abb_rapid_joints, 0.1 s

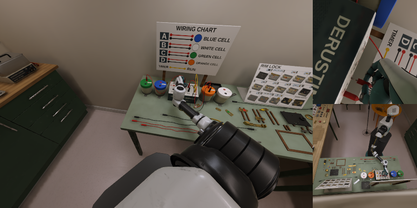R joints 0 40 80 -40 -47 11, 438 -647 123, -4 -95 -30, 100 -5 3, 0, tips 16 36 105, 19 56 107, 7 45 63, -10 43 56, -22 42 50. Torso joints 410. Base. Head -38 50. Camera 54 -52 658, 50 -39 -77, -61 -79 0
MoveAbsJ [0.2,39.8,80.0,-40.0,-47.5,11.2], vmax, fine, tool0;
g_MoveTo 0.0;
Set_thumb [15.7,36.5,105.3];
Set_index [19.2,55.9,107.3];
Set_middle [6.5,44.5,62.8];
Set_ring [-10.4,43.4,55.5];
Set_little [-22.0,41.9,50.4];
Set_torso [409.5];
Set_base [0.0,0.0,0.0];
Set_head [-37.9,49.9];

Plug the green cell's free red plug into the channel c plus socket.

MoveAbsJ [0.2,39.7,79.7,-40.0,-47.3,11.3], vmax, fine, tool0;
Set_thumb [20.7,51.4,97.2];
Set_index [21.7,40.9,97.8];
Set_middle [6.6,44.6,62.8];
Set_ring [-10.6,43.7,55.3];
Set_little [-21.6,41.9,50.4];
Set_base [-0.1,0.0,0.0];
